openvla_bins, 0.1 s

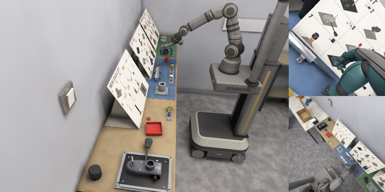R 168 -313 1552, -1 80 60, -99 -8 10, 49, tips 13 9 105, 20 70 106, 5 71 106. Base. Camera 807, 1 -80 -61

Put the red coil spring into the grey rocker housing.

128 128 128 128 128 128 156 128 128 128 128 128 128 128 128 128 127 110 128
